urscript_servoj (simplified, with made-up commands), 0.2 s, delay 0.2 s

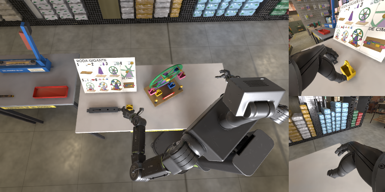R joints -65 27 35 125 4 -39 117, 227 -506 129, 61 12 -78, 5 -99 -11, 56, tips 12 5 104, 20 73 105, 6 74 106, -8 34 55, -18 32 50. L joints 10 43 -45 106 -11 -51 108, 499 199 83, 37 -38 -85, -82 -56 -11, 60, tips 12 -3 104, 20 -76 105, 5 -76 105, -8 -34 55, -18 -32 50. Torso joints 814. Base. Camera 180 341 1228, 26 -25 -93, -67 -74 1
right: servoj([-1.1285, 0.4720, 0.6043, 2.1765, 0.0718, -0.6824, 2.0431])
right: rq_move(79)
right: set_thumb([0.012, 0.005, 0.104])
right: set_index([0.020, 0.073, 0.105])
right: set_middle([0.006, 0.074, 0.106])
right: set_ring([-0.008, 0.034, 0.055])
right: set_little([-0.018, 0.032, 0.050])
left: servoj([0.1704, 0.7518, -0.7916, 1.8434, -0.1910, -0.8842, 1.8907])
left: rq_move(65)
left: set_thumb([0.012, -0.003, 0.104])
left: set_index([0.020, -0.076, 0.105])
left: set_middle([0.005, -0.076, 0.105])
left: set_ring([-0.008, -0.034, 0.055])
left: set_little([-0.018, -0.032, 0.050])
set_torso([0.814])
set_base([0.000, 0.000, 0.0000])

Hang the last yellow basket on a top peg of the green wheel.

right: rq_move(77)
right: set_thumb([0.013, 0.005, 0.105])
right: set_middle([0.005, 0.074, 0.106])
left: servoj([0.1348, 0.6775, -0.7273, 1.7983, -0.1705, -0.9376, 1.9977])
left: rq_move(66)
left: set_index([0.020, -0.075, 0.105])
left: set_little([-0.018, -0.032, 0.049])
